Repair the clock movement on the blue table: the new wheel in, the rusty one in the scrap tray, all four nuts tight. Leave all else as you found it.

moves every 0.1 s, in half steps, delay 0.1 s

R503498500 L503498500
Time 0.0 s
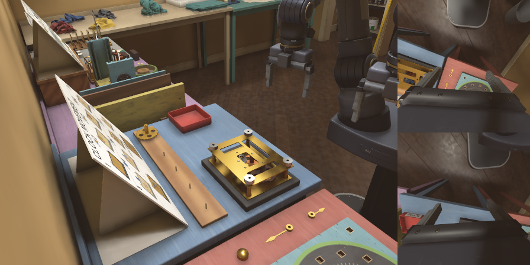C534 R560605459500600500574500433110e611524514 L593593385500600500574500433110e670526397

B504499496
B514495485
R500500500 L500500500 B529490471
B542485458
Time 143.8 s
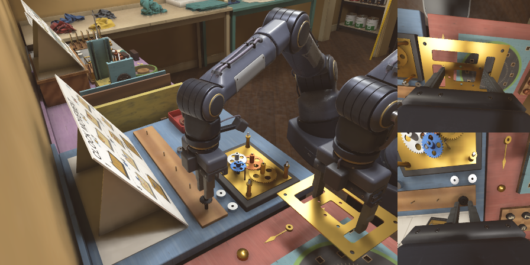C534 R496623374500600500550500413020e547551432 L559615350500600500550500414088e623521380

R500498503
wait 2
R500508503
R502518504
R502522504
R500518503
R500512503
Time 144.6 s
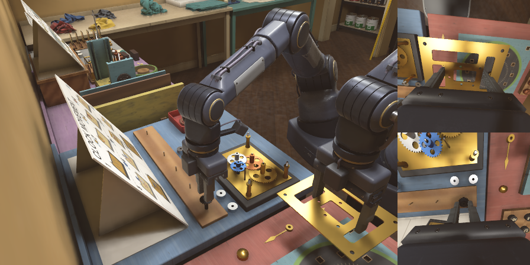C534 R496626374500600500550500413020e547552432 L559615350500600500550500414088e622521380

hold
hold
R502496501500500500480
R502498501
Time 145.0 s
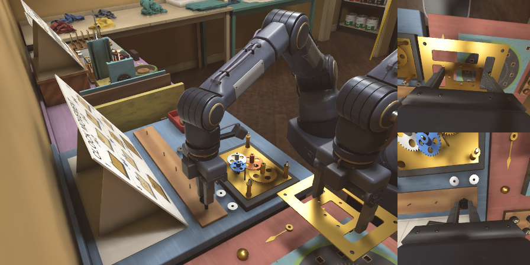C534 R496628374500600500550500413020e547552432 L559615350500600500550500414088e622521380

hold
R500500503
hold
hold
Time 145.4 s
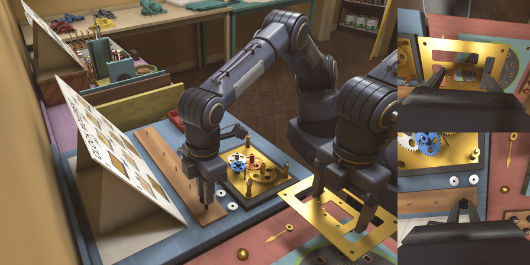C534 R496628374500600500550500413020e547552432 L559615350500600500550500414088e622521380

hold
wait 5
R502484501
R502466501
R500440503
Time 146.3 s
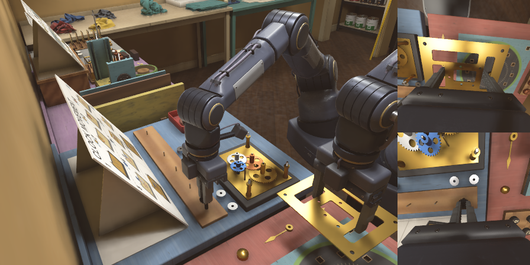C534 R496628374500600500550500413011e547552432 L559615350500600500550500414088e622521380

R504428505
R510436510
R520452517
R538476530
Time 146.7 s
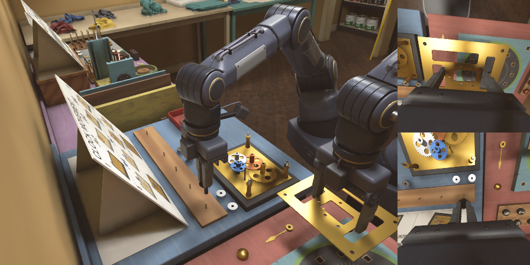C534 R497615374500600499550500413011e548549434 L559615350500600500550500414088e622521380

R552490543e542446534
R567498557
R575498560
R573498559
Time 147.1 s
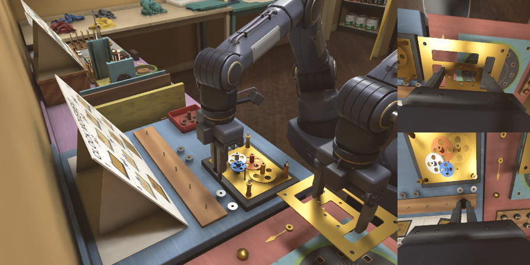C534 R507612382500600499550500413011e557538442 L559616350500600500550500414088e623522380

R563498553
R543498536
R526498522
R515498511
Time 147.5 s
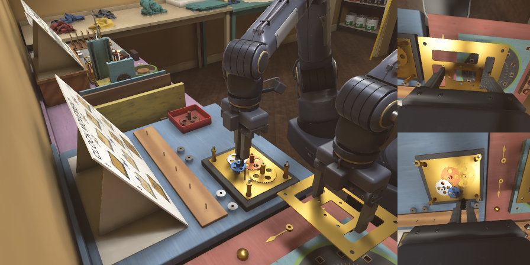C534 R519612393500600499550500413011e564529453 L559615350500600500550500414088e622522380

hold
hold
hold
R500504503
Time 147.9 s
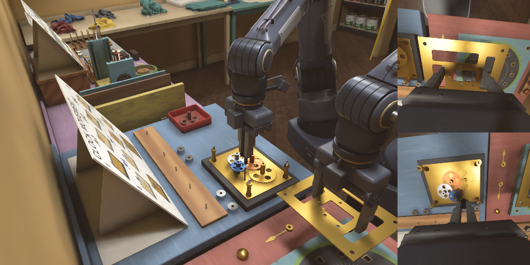C534 R521612394500600500550500413011e565528454 L559615350500600500550500414088e622522380

R499510502
R499514502
R500514503
R502514504
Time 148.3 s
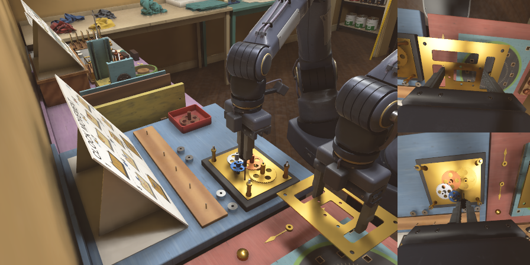C534 R521614394500600500550500413011e565528453 L559615350500600500550500414088e622522380

R502514501
R502514501
R502512501
R500506503
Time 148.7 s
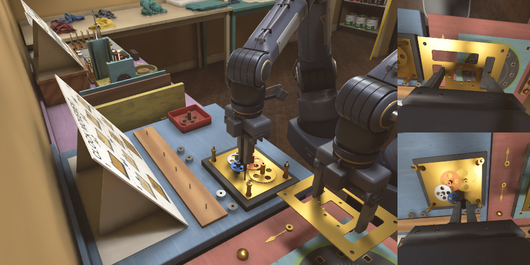C534 R521617394500600500550500413011e564529452 L559615350500600500550500414088e622522380

hold
hold
R500506503
R500514503
R500522503
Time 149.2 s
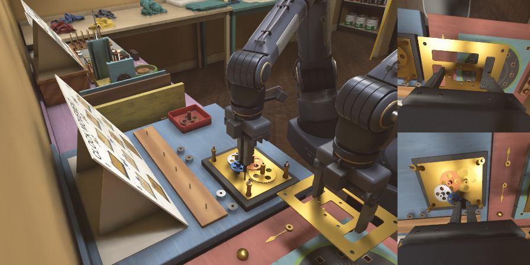C534 R521618394500600500550500413011e564529452 L559615350500600500550500414088e622522380

R500526503
R500526503
R500520503
R500512503
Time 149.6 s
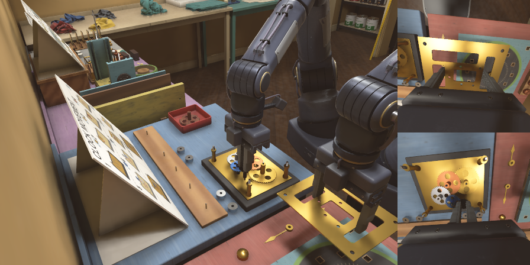C534 R521624394500600500550500414011e563530450 L559615350500600500550500414088e622522380

R500504503500500500514
R500500503500500500509
hold
hold
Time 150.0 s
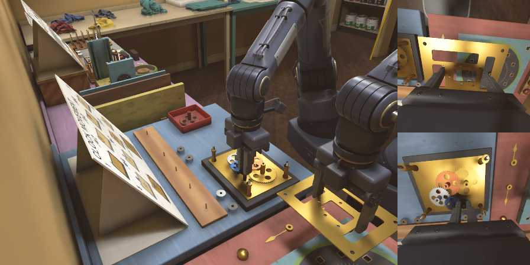C534 R521625394500600500550500413019e563531450 L559615350500600500550500414088e622522380

hold
hold
hold
hold
R502484501
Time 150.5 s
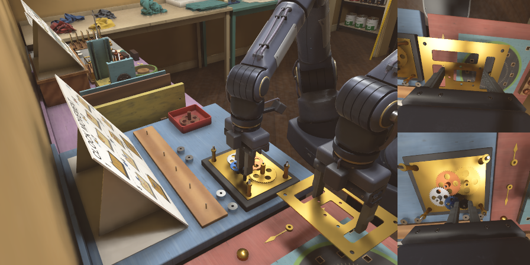C534 R521625394500600500550500413020e563531450 L559615350500600500550500414088e622522380

R502470501
R502462501
R499466504500500500516
R491476508
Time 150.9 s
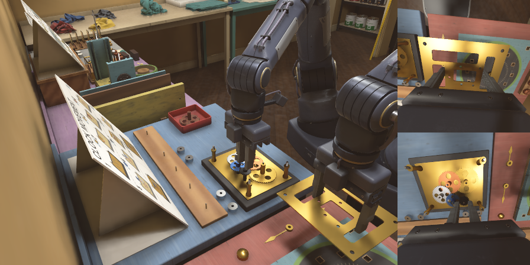C534 R521620394500600500550500413020e564530451 L559615350500600500550500414088e622522380

R480490517 L499496504
R462498532 L493496512
R443500547 L485496527
R427500558 L472496549
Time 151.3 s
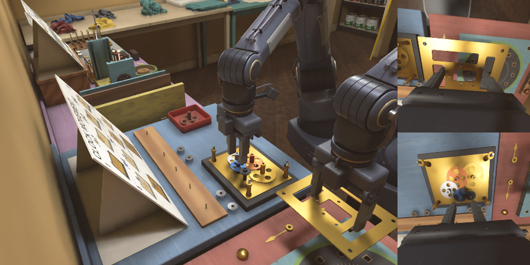C534 R515618398500600500550500414036e562529454 L558615351500600500550500414088e622522381

R417498566 L458496571
R416498567 L446496587e460504540
R416498567 L439496599e455506548
R423500560 L437496603e453510550
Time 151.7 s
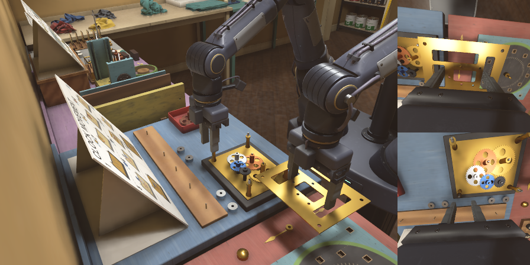C534 R498618411500600500550499414036e555530459 L549615366500600500551500414088e617522386

R435500551502500501500 L436496604
R456500537 L437498603
R472500524 L436498604
R487510511 L441496593
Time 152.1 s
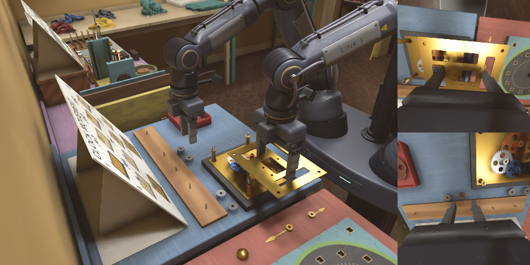C534 R485618421500600500550500414036e548533461 L535615388500600500551499414088e607524397

R496524505 L451498581
R503544500 L467504555
R504560498 L481512536
R503554500 L492514514
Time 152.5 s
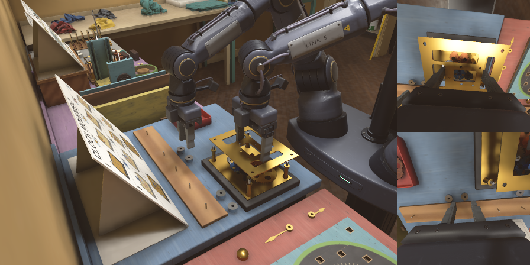C534 R484625422500600500550500414036e546535460 L525616403500600500550500414088e599529405

R503534500 L498512503
R503516500 L503506500
Re500504490
hold
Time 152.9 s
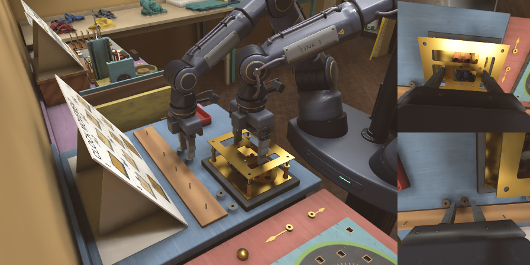C534 R484632422500600500550500413036e543537459 L524619404500600500550500414088e597530406

hold
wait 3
R503498500 L504498498
R504498498
hold
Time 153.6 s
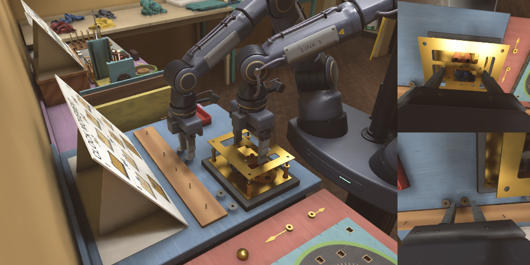C534 R484632422500600500550500413036e544537458 L525619404500600500550500414088e597530406

R503498500
L503496500
hold
L501498498
L501504498
L501510498
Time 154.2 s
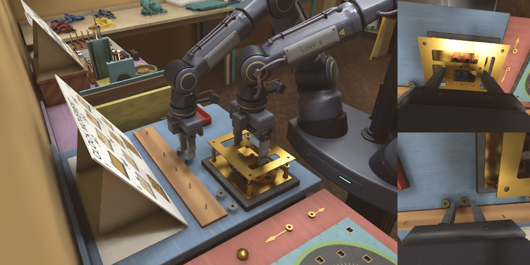C534 R484632422500600500550500413036e544537458 L525620403500600500550500414088e597530406

L503512500
L502512501
L502512501
L503510500
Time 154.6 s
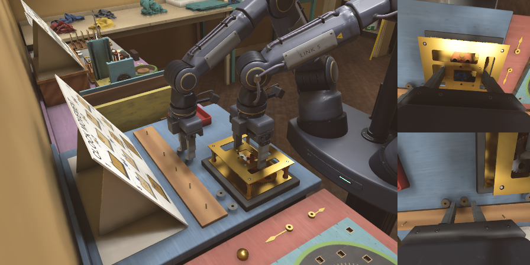C534 R484632422500600500550500413036e544537458 L524623403500600500550500414088e596531406

L503508500
L503504500
L502502501
hold
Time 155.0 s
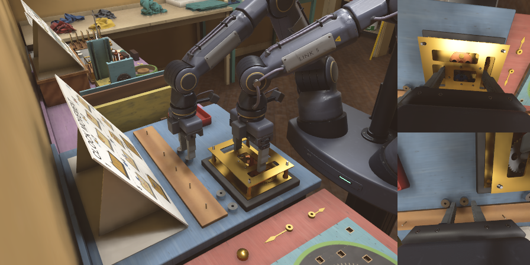C534 R484632422500600500550500413036e544537458 L524625403500600500550500414088e595531406

hold
L503500500500500500514
L503500500500500500509
hold
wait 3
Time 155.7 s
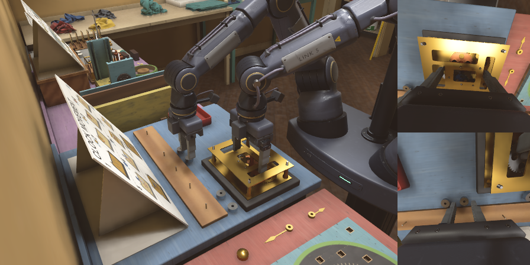C534 R484632422500600500550500413036e544537458 L524625403500600500550500414097e595531406

L503492500
L503478500
L500466500
L502460501
L499468494500500500460
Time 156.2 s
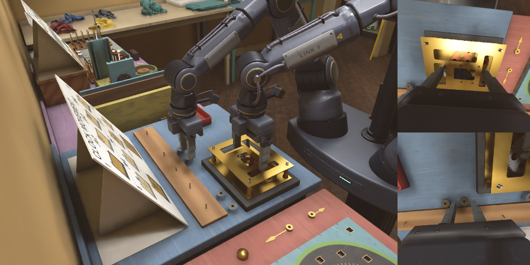C534 R484632422500600500550500413036e544537458 L524622403500600500550500414097e596531406

L496486485500500500460
L488496466500500500460e485508494
L481500449
L472500430500500500460
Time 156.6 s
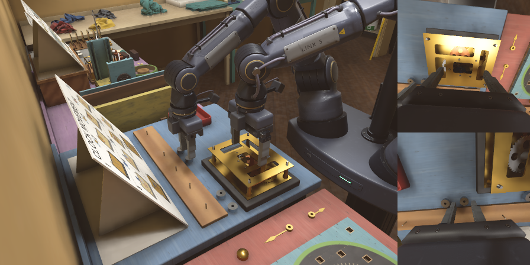C534 R484632422500600500550500413036e544537458 L523618400500600500550500414094e596530405

L464500414500500500460
L463498411500500500471
L468498419
L476498438
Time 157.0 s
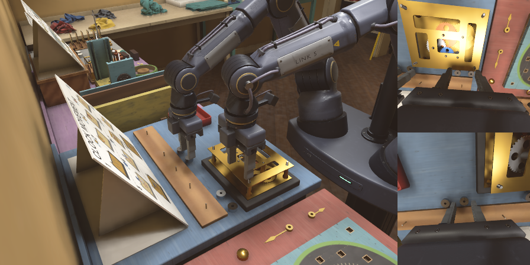C534 R484632422500600500550500413036e544537458 L516618383501600500550500414048e589535398

L484500458499500502500
L491506478
L499516492
L501536498
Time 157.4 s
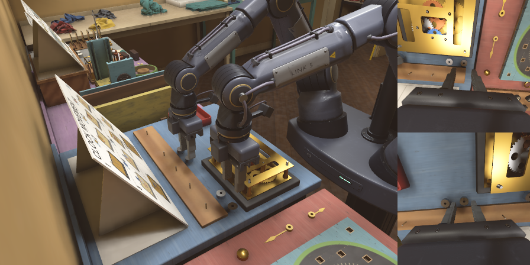C534 R484632422500600500550500413036e544537458 L512618374500600500550500413036e585538393

L502556501
L502562501
L502544501
L504524501
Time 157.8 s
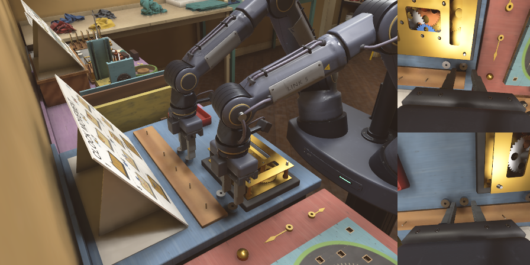C534 R484632422500600500550500413036e544537458 L511628374500600500550500414036e582541393

L503510500
hold
hold
hold
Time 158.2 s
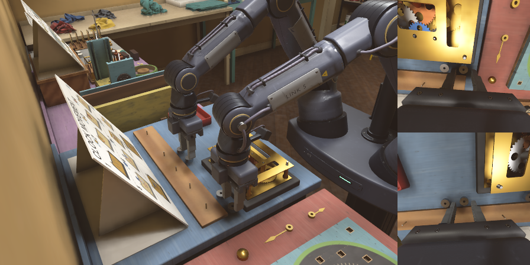C534 R484632422500600500550500413036e544537458 L512632374500600500550500414036e581541393

R504506501 L502506501
R506512499 L502512501
R506520499 L502520501
R503522500 L503522500
R503520502 L503520500
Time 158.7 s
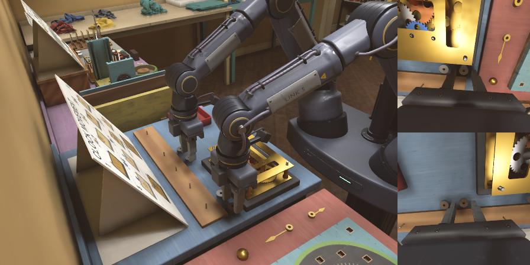C534 R485634421500600500550500413036e544537457 L511634374500600500550500414036e580542393

R502512501 L502512501
R503506500 L502506501
hold
R503498500
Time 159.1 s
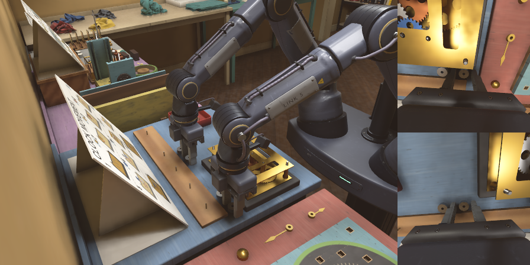C534 R485638422500600500550500413036e543538456 L511638374500600500550500414036e579543393

R502496501500500500464 L503498500500500500464
R500498500
hold
R503500500
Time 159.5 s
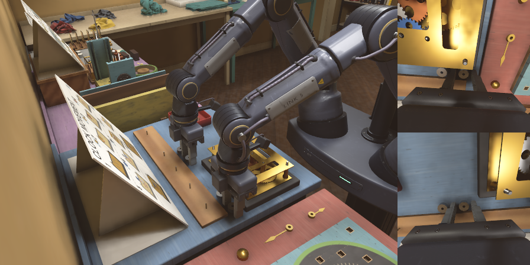C534 R484638422500600500550500413036e543539456 L512638374500600500550500414036e579543392

L502500501
hold
hold
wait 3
R502484501 L502484501
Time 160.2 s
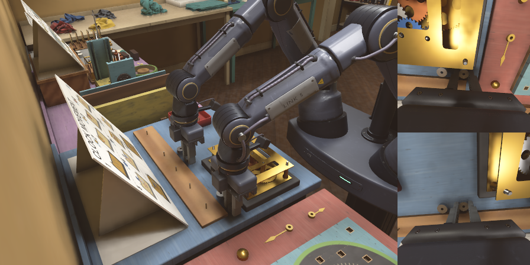C534 R485638422500600500550500413021e542539456 L512638374500600500550500414021e579543393

R502466501500498500500 L502466501500496500500
R503440500500484500500 L503440500499484502500
R503422500500466500500 L503422500500466500500e518482516
R502412501500436500500 L503414500500436500500
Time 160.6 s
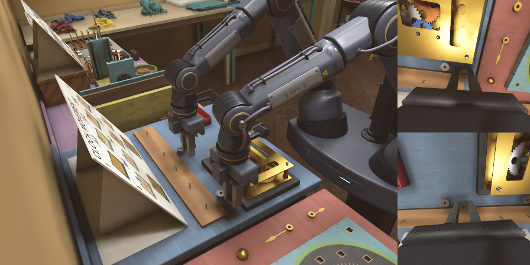C534 R485629422500600500557500418021e544537458 L512629374500600499557500418021e581541393

R502414501500410500500 L502414501500408500500
R504432498500392500500 L509432504500390500500
R508454496500386500500 L522454511500384500500
R514476495500384500500 L541476522500382500500
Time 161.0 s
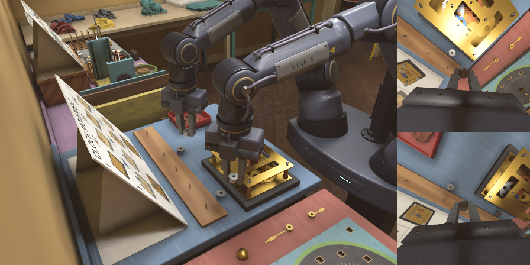C534 R485614421500600500595500469021e546533466 L513614374500600500595500470021e585538398

R520490493500384500500 L558490535500382500500e538478560
R527498490500386500500 L572498543500384500500e548476570
R530498490500384500500 L583498549500382500500e557478574
R531498488500384500500 L586498548500382500500
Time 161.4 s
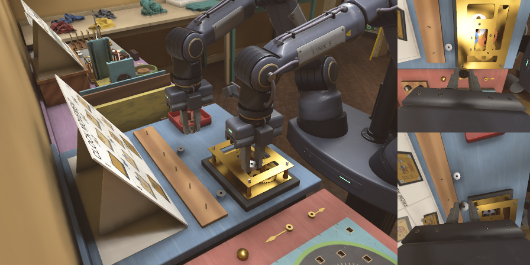C534 R489612420500600500587500549021e544533471 L525612382500600500586500551021e593533410

R529498487500384500500 L586500548500382497500
R529500487500384500500e497500510 L578500545500386497500
R528500488500384500500 L568500540498394499500
R531498488500384500500 L550498527500418500500
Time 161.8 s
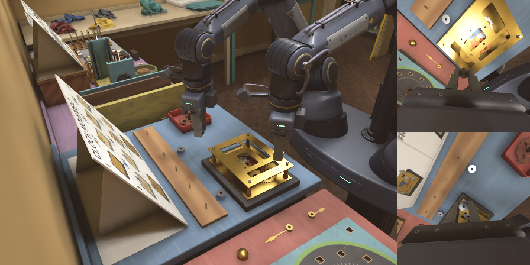C534 R495612417500600500522500597021e544533474 L541612392500600500520500598021e606530425

R530498490500384500500 L531498515500448500500
R527498487498390499500 L515500506501476498500
R523498489498398499500 L506500505
R518498493500422500500 L504498501500498500500
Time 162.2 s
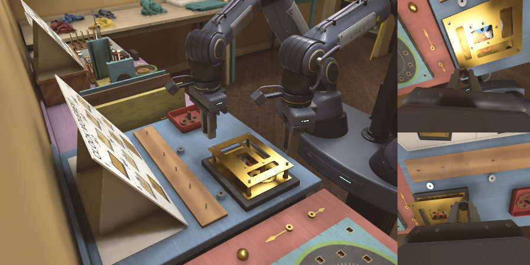C534 R500612415500600500445500583021e542533477 L547612395500600500487500599021e611531433

R512500497500450500500e487508511 L503498500
R508498499500474500500e486508509
R503498500500490500500
hold
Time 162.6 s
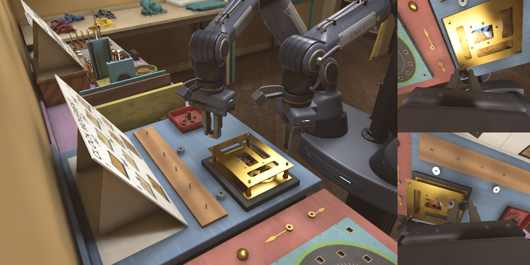C534 R502612414500600500421500561021e540534480 L547612395500600500487500599021e612531433

hold
hold
R504510501 L502508501
R506520502 L503520502
R506528502 L503528502
